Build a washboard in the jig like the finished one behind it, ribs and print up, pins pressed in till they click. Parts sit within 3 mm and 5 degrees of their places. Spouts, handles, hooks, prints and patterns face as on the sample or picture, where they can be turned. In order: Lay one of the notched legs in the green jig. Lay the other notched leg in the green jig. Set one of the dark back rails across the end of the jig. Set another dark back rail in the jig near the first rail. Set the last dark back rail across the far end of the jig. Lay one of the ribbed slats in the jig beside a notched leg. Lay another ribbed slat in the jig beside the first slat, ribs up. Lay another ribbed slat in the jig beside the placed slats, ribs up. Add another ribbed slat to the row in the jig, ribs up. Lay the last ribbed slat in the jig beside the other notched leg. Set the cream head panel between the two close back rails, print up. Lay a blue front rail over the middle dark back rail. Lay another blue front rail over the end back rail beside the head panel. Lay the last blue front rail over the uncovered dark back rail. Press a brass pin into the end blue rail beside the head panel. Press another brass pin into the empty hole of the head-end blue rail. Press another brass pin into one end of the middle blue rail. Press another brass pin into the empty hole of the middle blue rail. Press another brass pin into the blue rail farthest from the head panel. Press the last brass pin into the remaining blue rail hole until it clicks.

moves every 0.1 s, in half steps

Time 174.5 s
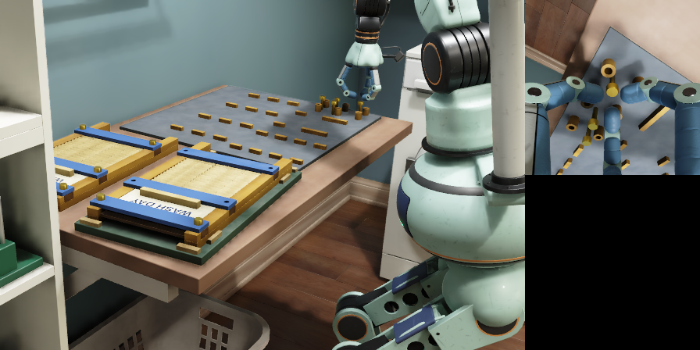C522 R569624691499600500451499413020t500482632i515509632m484509633e572499631

R500518500
R500514500t500505500i496498500m505498500
R500510500
Rt500505500i496498500m505497500
R500502500t500504500i496497500m504497500
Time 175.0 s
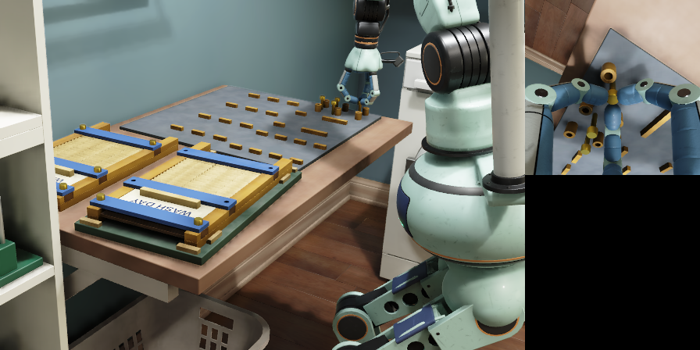C522 R569627691499600500451499413011t500487632i512507633m489507633e571501633

Rt500504500i496498500
Rt500500499i498499498m503499498
Rt500502498i496498496m505498496
hold
Rt500504498i495497497m505497497
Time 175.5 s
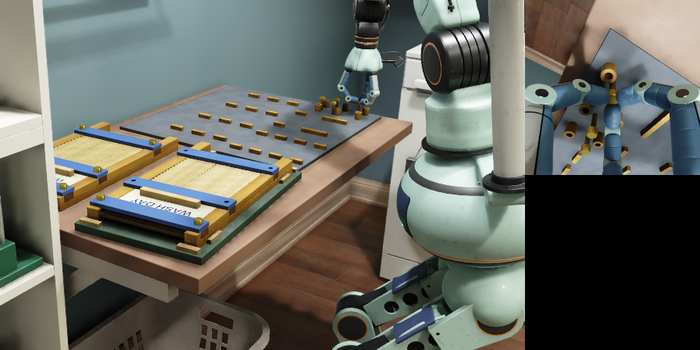C522 R569627691499600500451499413009t500487632i511506632m490506632e571501633

Ri494497497
Rt500505497i494496496m506496496
R500498500i493496495m507496495
R500488500t500506497i492495495m508495495
R500474500
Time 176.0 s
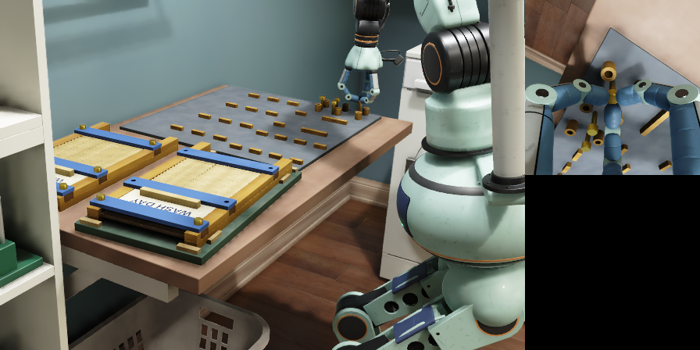C522 R569625691499600500451499413009t500487632i511506633m490506633e571500632

R498462499
R496452495
R480448476
R460448453
R441460427
